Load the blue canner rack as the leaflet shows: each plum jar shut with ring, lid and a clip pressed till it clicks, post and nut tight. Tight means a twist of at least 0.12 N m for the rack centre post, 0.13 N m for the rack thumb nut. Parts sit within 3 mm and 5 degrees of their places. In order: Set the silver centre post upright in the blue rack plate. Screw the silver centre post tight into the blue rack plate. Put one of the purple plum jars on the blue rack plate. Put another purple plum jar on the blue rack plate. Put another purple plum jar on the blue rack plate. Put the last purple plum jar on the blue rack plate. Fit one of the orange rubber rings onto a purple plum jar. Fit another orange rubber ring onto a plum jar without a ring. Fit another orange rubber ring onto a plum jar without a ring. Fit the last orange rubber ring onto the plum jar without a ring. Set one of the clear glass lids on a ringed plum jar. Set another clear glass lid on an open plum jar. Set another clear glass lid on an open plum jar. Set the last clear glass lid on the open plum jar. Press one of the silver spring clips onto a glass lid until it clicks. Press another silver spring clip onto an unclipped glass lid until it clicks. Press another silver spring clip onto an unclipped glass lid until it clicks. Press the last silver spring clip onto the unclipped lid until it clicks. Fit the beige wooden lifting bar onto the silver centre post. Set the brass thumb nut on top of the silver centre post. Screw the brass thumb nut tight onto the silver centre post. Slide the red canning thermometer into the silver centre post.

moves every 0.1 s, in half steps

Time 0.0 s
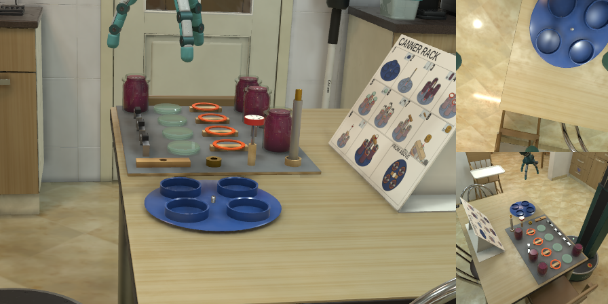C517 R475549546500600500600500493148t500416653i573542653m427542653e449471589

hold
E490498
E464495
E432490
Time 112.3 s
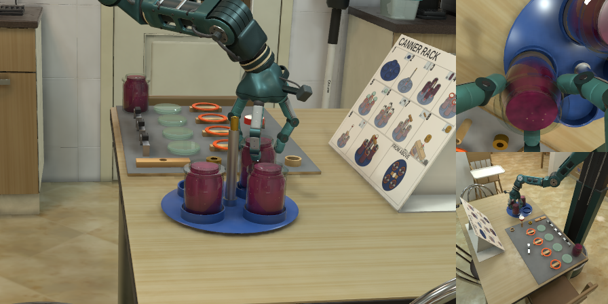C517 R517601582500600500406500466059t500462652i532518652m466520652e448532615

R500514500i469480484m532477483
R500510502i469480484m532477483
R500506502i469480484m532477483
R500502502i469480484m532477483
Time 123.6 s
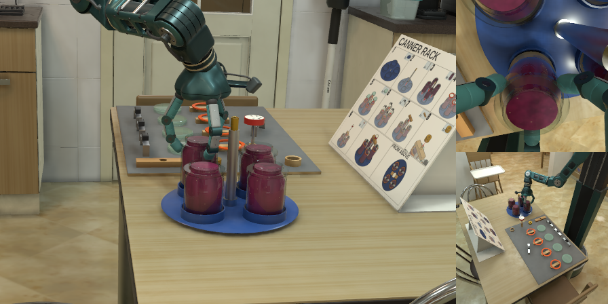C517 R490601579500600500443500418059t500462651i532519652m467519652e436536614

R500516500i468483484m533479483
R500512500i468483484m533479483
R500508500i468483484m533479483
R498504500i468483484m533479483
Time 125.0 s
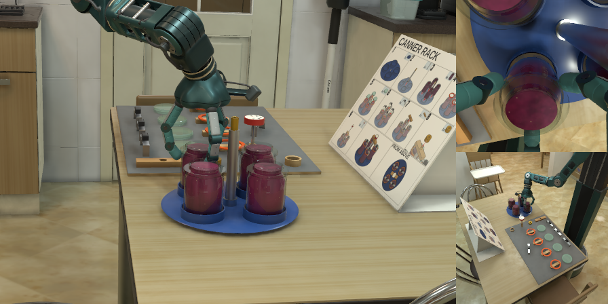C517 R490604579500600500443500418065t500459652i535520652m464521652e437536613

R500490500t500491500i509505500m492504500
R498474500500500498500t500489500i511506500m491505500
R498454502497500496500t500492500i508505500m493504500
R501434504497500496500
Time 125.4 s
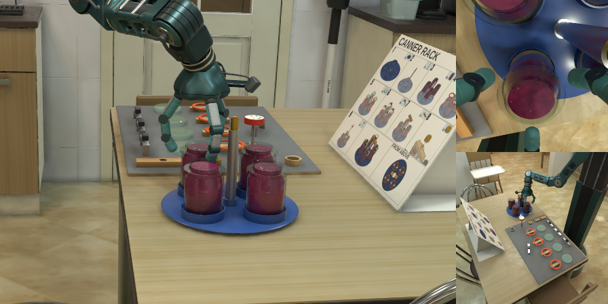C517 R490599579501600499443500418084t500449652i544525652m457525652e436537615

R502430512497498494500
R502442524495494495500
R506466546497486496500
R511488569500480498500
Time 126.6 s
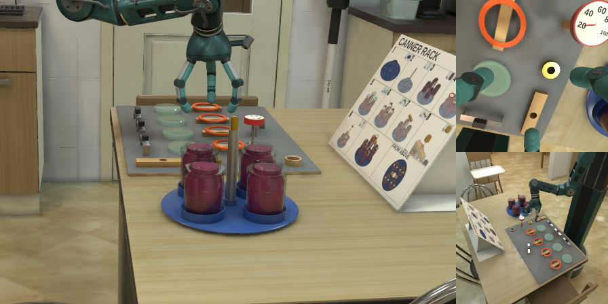C517 R494594634507600498500498400086t500448652i545526652m456526652e427543637

R546548575503472506500
R547554554503480506500
R539550537501488506500
R529538523501492506500
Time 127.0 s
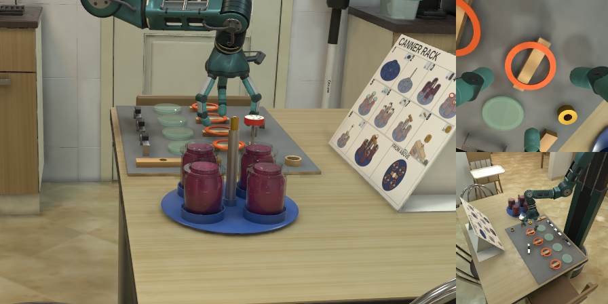C517 R502605647502600500516499401086t500448652i545526652m456526652e439540638

R516522511
R507508503
hold
R500498500500500500500
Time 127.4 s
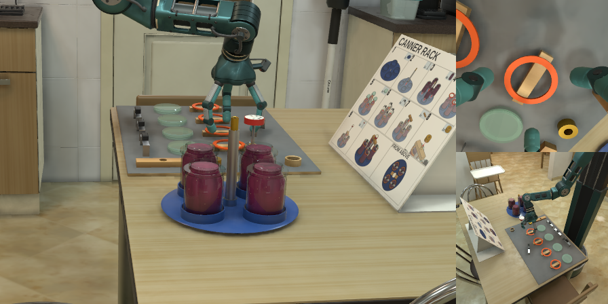C517 R505608648501600500518500402086t500448652i545526652m456526652e443539638

R500500500
hold
hold
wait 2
R500498498
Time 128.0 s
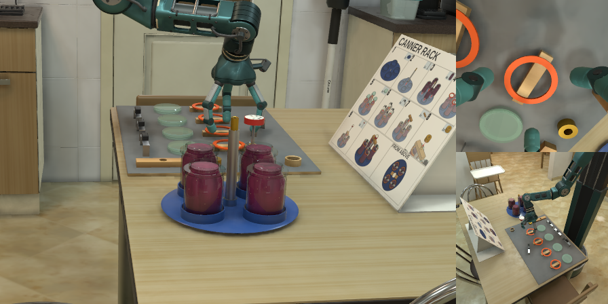C517 R505608648500600500518500402086t500448652i545526652m456526652e443539638

hold
hold
hold
R498522500
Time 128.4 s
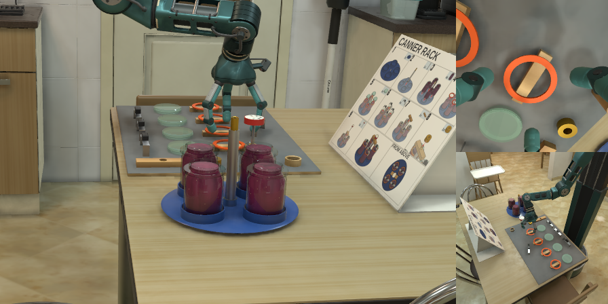C517 R505608648500600500518500402086t500448652i545526652m456526652e443539638

R496542501
R496544501
R500536502
R500526502
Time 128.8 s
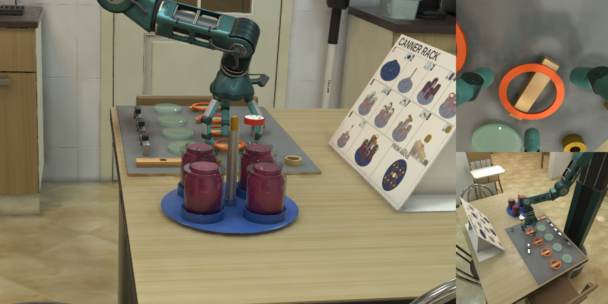C517 R504617648500600500518500402086t500448652i545526652m456526652e445538638

R500516500
R500508500
R500504500
R500502500
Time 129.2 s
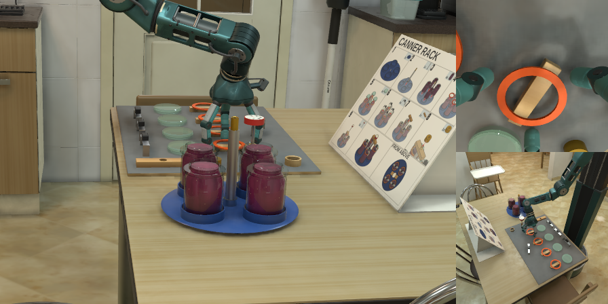C517 R504619648500600500518500402086t500448652i545526652m456526652e446537638

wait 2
Rt500503500i497499500m503499500
Rt500505500i496497500m504497500
hold
Rt500505500i496498500m504498500
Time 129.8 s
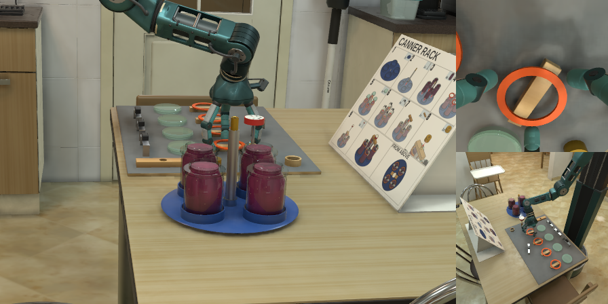C517 R504619648500600500518500402078t500453652i541524652m459524652e446537638

Rt500504500i496498500m504498500
Rt500504500i496498500m504498500
Rt500501500
Rt500505500i493496499m506496499
Rt500500501i499499500m501499500
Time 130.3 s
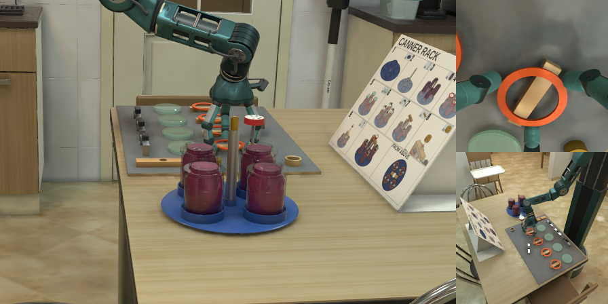C517 R504619648500600500518500402069t500457652i537521652m463521652e446537638

Rt500504500i495497499m505497499
Rt500504499i494497499m506497499
Rt500506499i493496499m507496499
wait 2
R500494500t500509498i489494498m510494498
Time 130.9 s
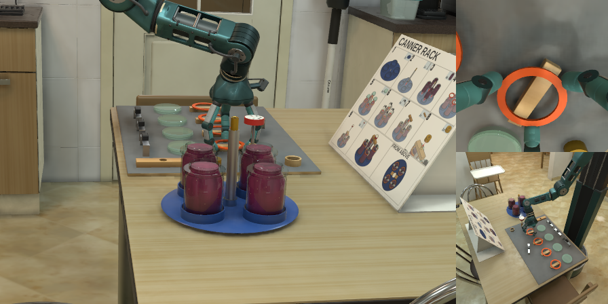C517 R504619648500600500518500402067t500458652i536521652m464521652e446537638

R500482500t500513497i484491496m515491496
R500462498m516491496
R501442496500502502500
R501420486500510502500
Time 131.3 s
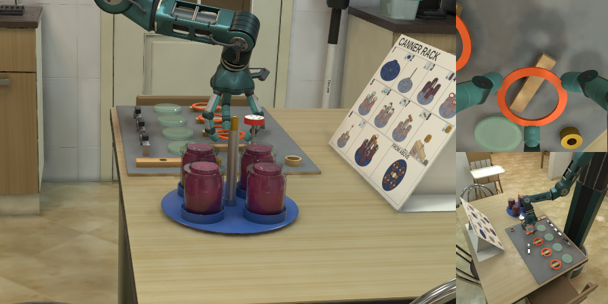C517 R504611648500600500518500402066t500458652i536521652m465520652e443538638

R505406473500520500500
R507410460500526500500
R508426454500532502500
R510452445500538502500
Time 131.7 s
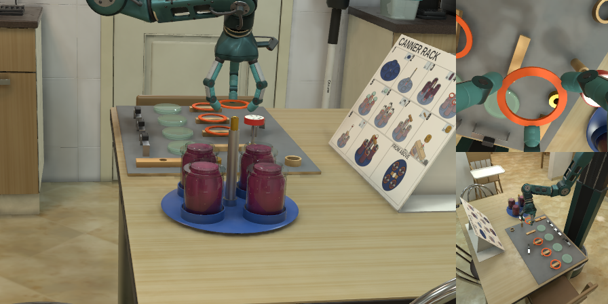C517 R505593640500600500499500400066t500458652i536521652m465520652e441539636

R515474438500542502500
R517490430500550500500
R520498423498556500500
R524502420498558500500
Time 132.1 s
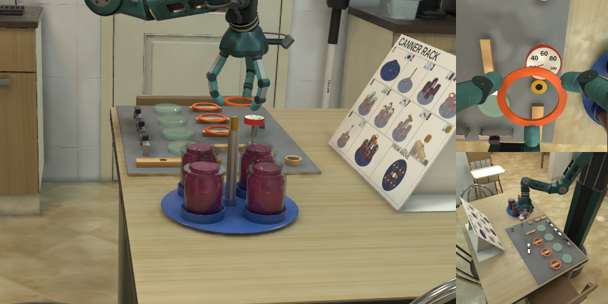C517 R509589625500600501463501407066t500458652i536521652m465520652e441539631

R528502420498556500500
R528504420498556500500
R528506420500558500500
R530506419500558498500
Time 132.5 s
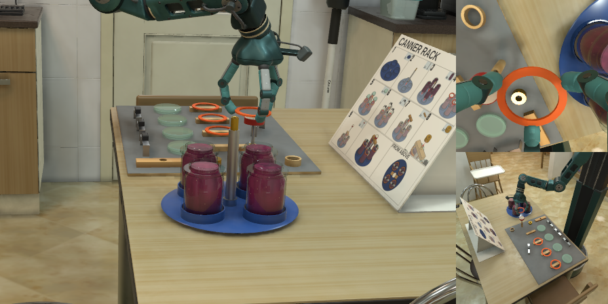C517 R515590608499600501428500431066t500458652i536521652m465520652e444536625

R532506421498558498500
R530504421498556500500
R528502422498556500500
R524502418498558498500
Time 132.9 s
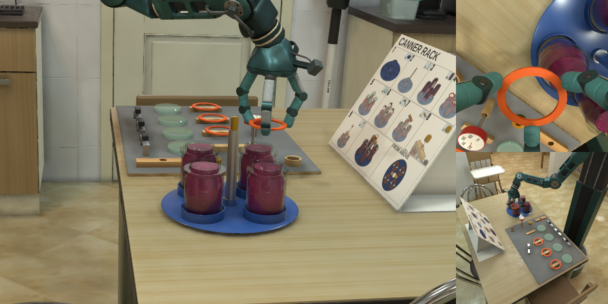C517 R521591590499600501406500467066t500458652i536521652m465520652e449533619

R518502419498558498500
R509500419498556500500
R503500416498556500500
R493500418498554498500
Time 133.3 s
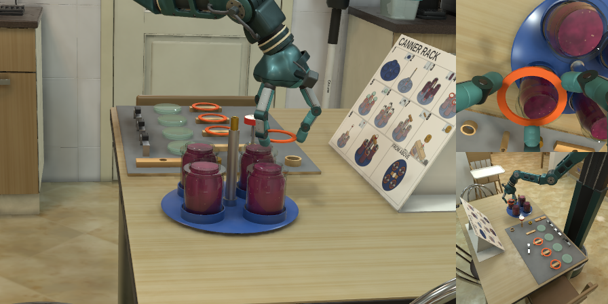C517 R524591572499600501400499510066t500458652i536521652m465520652e453528612

R486500425498550498500
R482502436498542500500
R482504448498534500500
R485506464498524500500
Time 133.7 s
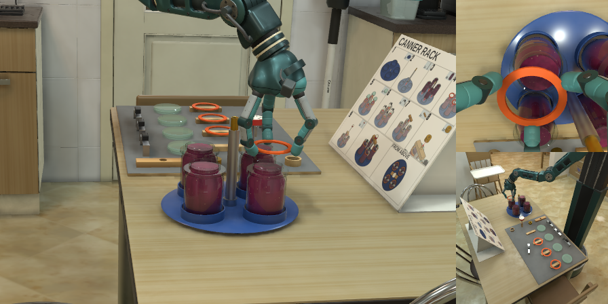C517 R521592558500600501409500541066t500458652i536521652m465520652e454525607

R492504477498514500500
R496502489498506500500
hold
hold
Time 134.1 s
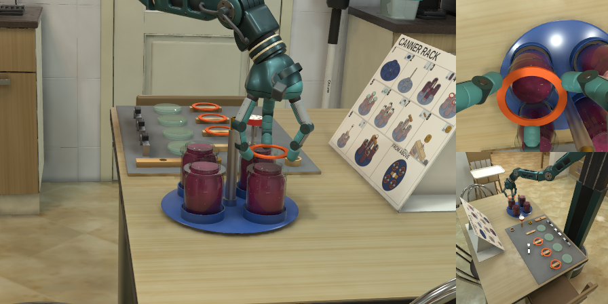C517 R519593555500600500412500547066t500458652i536521652m465520652e454524606

hold
hold
R500514502
R501528504
R502530502
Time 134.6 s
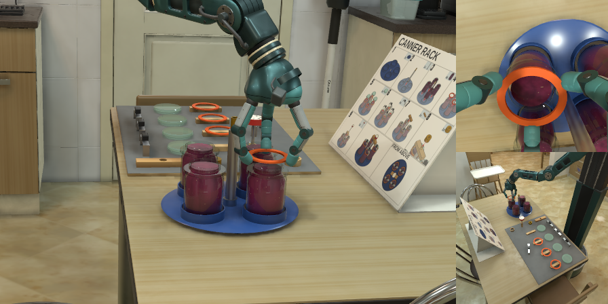C517 R519596555500600500412500547066t500458652i536521652m465520652e455524605

R502522500500502500500
R500516500
R500512500500500500500
R500508500
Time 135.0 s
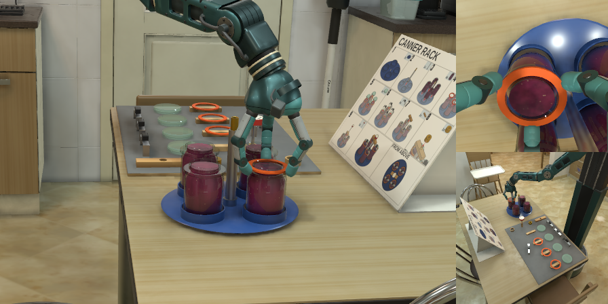C517 R520600555500600500412500548066t500458652i536521652m465520652e456522604

R500504500
hold
hold
Rt500506499i492495499m507495499
R500502500500502500500t500499500i499500500m500500501
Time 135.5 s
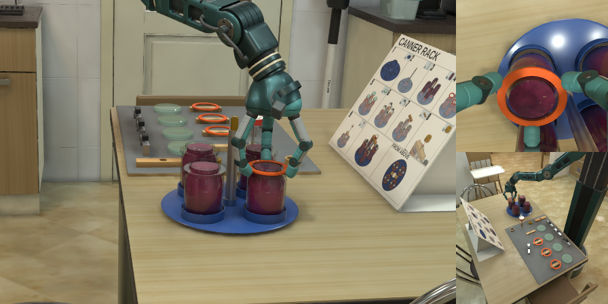C517 R520600555500600500412500548067t500458652i536521652m464521652e456522604

Ri501500500m499500500
R500498500500498500500t500498500i501501500m499501500
R501482504t500498500i502501500m499501499
R501466508500498500500t500497500i502501500m498501500
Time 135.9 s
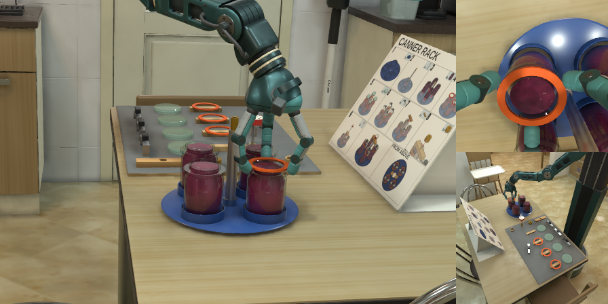C517 R520598556500600500412500547071t500455652i538522653m462522652e456523605

R506456523500494500500t500494500i506504500m494503500
R512452543500488500500
R515456572500480500500
R516466599500474500500
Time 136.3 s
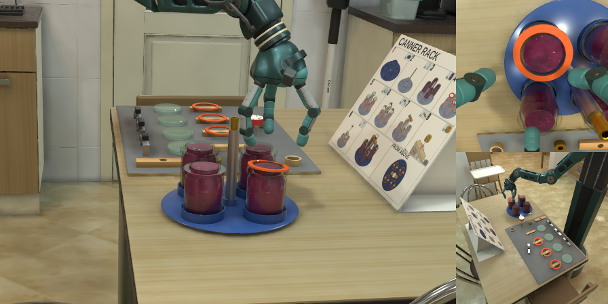C517 R522588567500600500407500537083t500450652i543525653m457525652e453528611

R510480618500468502500
R501494626502466502500
R487502628502464500500
R477506626502464500500
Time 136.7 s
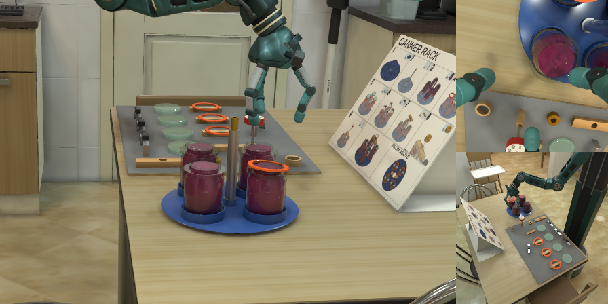C517 R521587594500600500401500512083t500450652i543525653m457525652e446535624

R468508626502462500500
R464510625502462500500
R460510625502464502500
R460512623500464502500
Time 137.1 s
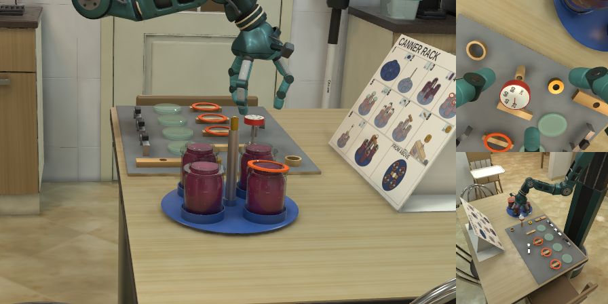C517 R513588621500600500401500485083t500450652i543525653m457525652e435541635

R461518621502464502500
R463526621502464500500
R465536620502466500500
R469544616502466500500
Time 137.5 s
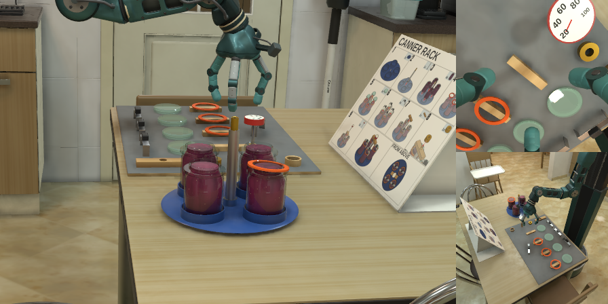C517 R505595647500600500409500459083t500450652i543525653m457525652e425544641

R472548615502468500500
R476548610502470500500
R481544595502472502500
R486538576502478502500
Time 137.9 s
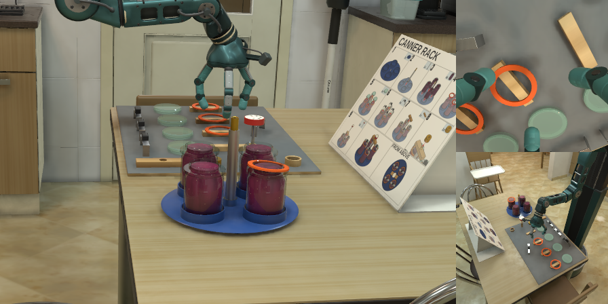C517 R500604669499600500420499440083t500450652i543525653m457525652e422544644

R492528554502484500500
R494520536502490500500
R497510517
hold
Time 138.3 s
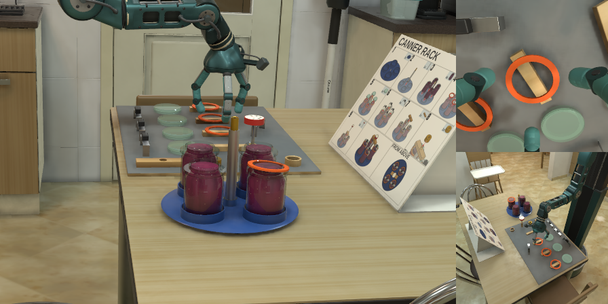C517 R499608676499600500424500435083t500450652i543525653m457525652e423544645

R500500500
hold
R500504500
R500520500
R500536498500498498500
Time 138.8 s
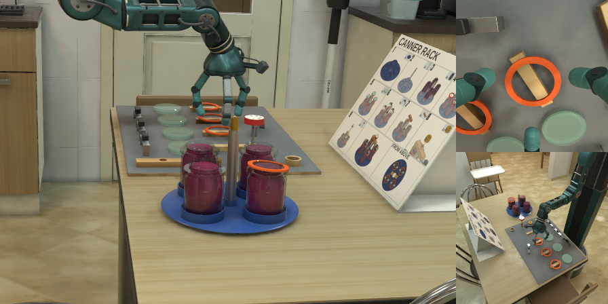C517 R499611676499600500424500435083t500450652i543525653m457525652e424544645

R500540498
R500534500
R500524500
R500516500
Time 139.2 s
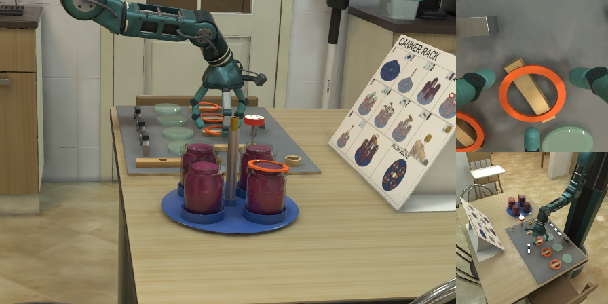C517 R499618676500600500424500435083t500450652i543525653m457525652e424543645

R500510500
R500506500
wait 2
R500500500t500503500i498499500m502499500
Rt500505500i496497500m504498500
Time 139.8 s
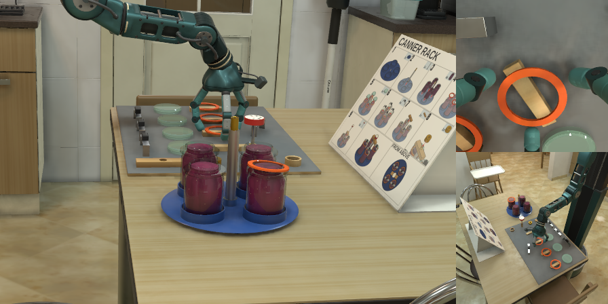C517 R499619676500600500424500435082t500451652i543525653m458524652e425543646

Rt500505500
Rt500505500i496497500m504498500
Rt500504500i496497500m504498500
Ri496498499m504498499
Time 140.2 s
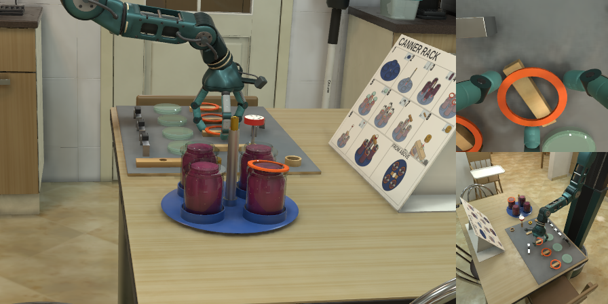C517 R499619676500600500424500435070t500457652i538522653m462522652e425543646

Ri498499500m502499500
Rt500502500i497498500m503498500
Rt500505499i494496499m506496499
hold
Rt500506499i493496499m507496499
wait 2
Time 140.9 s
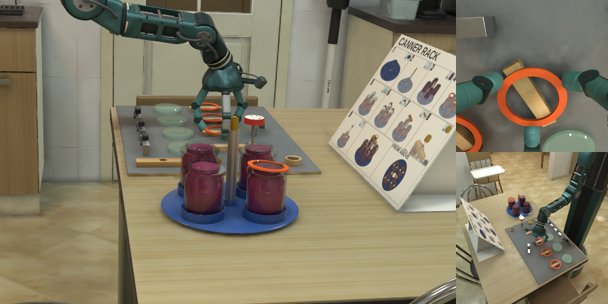C517 R499619676500600500424500435067t500459652i537521653m463521652e425543646

R500492498t500508498i489494497m511494497
R499484494t500512497i484491495m516491495
R499474484i484491495m516491495
R498468468500502500500m516491496
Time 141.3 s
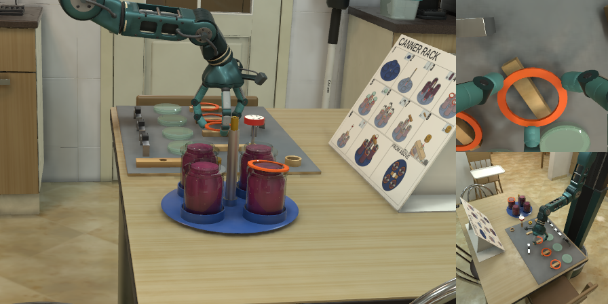C517 R499615674500600500424501435066t500460652i536521652m464521652e423544645

R495474442500504500500i484491496
R491486418500506500500
R485494397500506500500
R480498382498506500500
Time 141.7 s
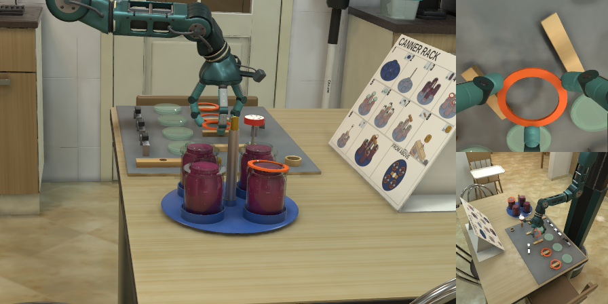C517 R497612658501600501422501438066t500460652i536521652m464521652e418544642

R475498376498508502500
R471492377498508502500
R465486378498508500500
R462478381498506500500
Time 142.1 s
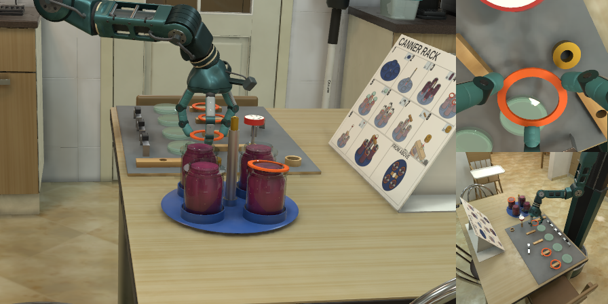C517 R491610631501600501418501442066t500460652i536521652m464521652e414544641

R460466383498506500500
R460456385498508502500
R461446389498508502500
R465442390498506502500
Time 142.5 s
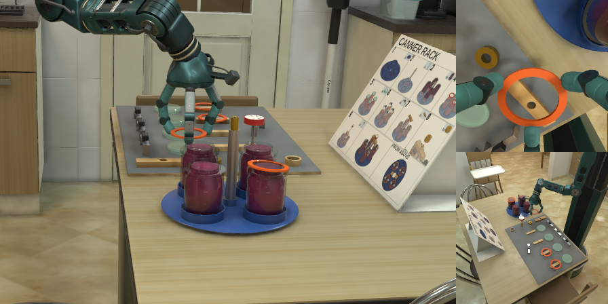C517 R482601607501600501415502447066t500460652i536521652m464521652e416544639

R471448387498506502500
R480456382498508502500
R498462378498508502500
R516464379498506502500
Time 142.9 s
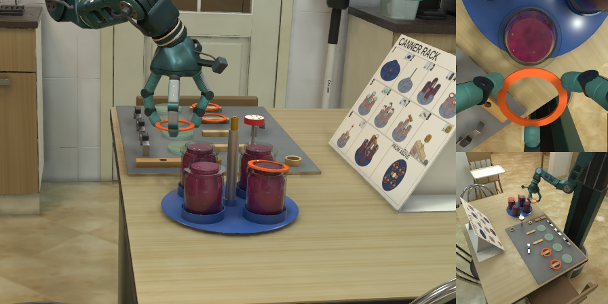C517 R478591582501600501413501451066t500460652i536521652m464521652e424542626

R534462388498506502500
R545462400498506502500
R548474420500506500500
R543490437
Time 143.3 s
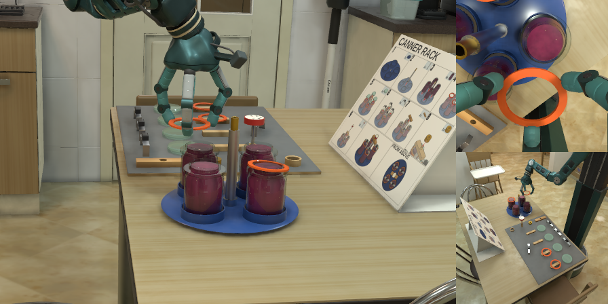C517 R487584560500600501411501455066t500460652i536521652m464521652e435534607

R534518455498502500500
R527538469498502500500
R517542483
R509534492
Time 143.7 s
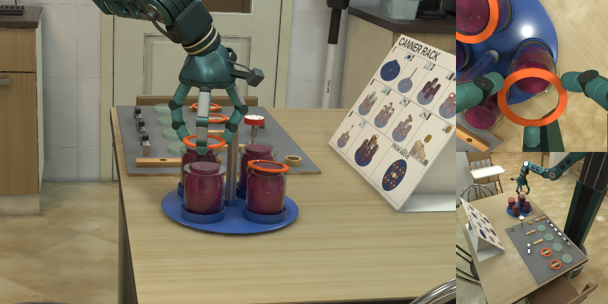C517 R493590553500600501410500456066t500460652i536521652m464521652e440528599

R504520497
hold
hold
hold
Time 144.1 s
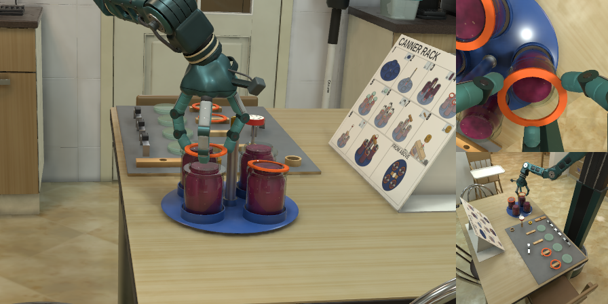C517 R493593552500600500410500456066t500460652i536521652m464521652e441527599

R500514500498502500500
R500528500
R500530502
R500522500
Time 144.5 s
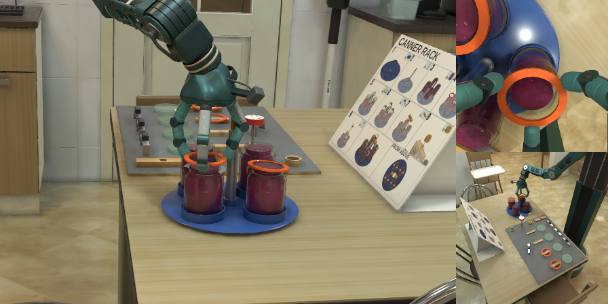C517 R493597552500600500410500457066t500460652i536521652m464521652e441527599

R500516500
R500512500
R500508500
R500504500
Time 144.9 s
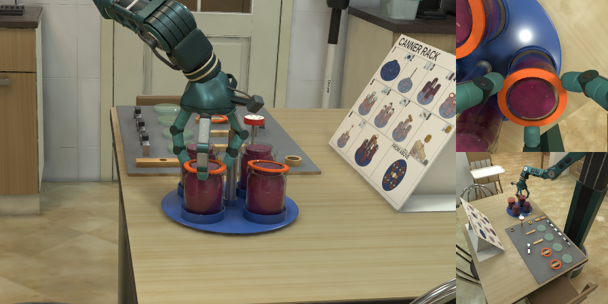C517 R493600552500600500410500457066t500460652i536521652m464521652e442526598

R500504500
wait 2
Rt500509498i488494497m512494497
R500502500500502500500t500503499i496498499m504498499
R500500500t500499500i501500500m499500500
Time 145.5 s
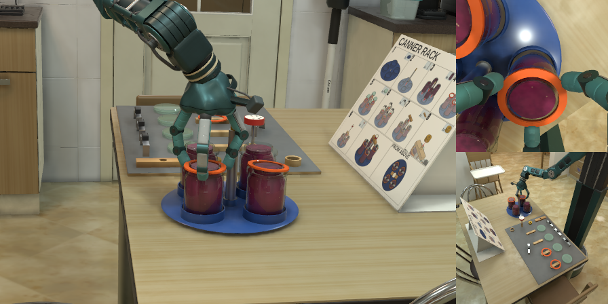C517 R493600552500600500410500457066t500459652i536521652m463521652e442526598

R500496500500500500500t500499500i501501500
R500482500t500498500i501501500m499501500
R500464500t500498500i502501500m498501500
R500438502500498500500t500494500i505503500m495503500
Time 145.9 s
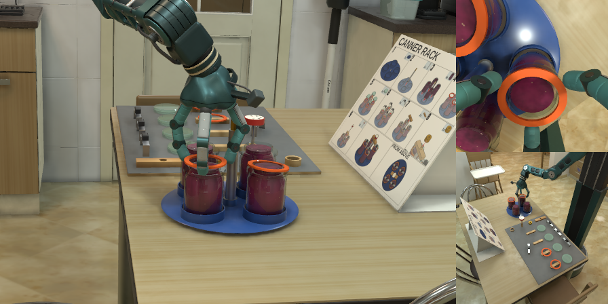C517 R493596552500600500410500457071t500457652i538522652m462522652e441527599

R499418508t500493500i506503500m494503500
R500414520500496500500
R501422536500492500500m498501500
R500448557502486500500
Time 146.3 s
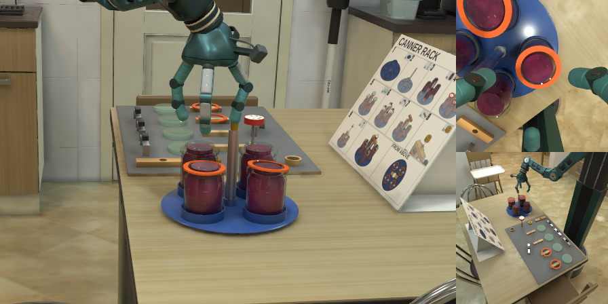C517 R493579556501600499411500454083t500450652i543525652m457525652e440530602

R500476577502480502500
R501502602500474502500
R502520620500470502500
R501530628502468502500
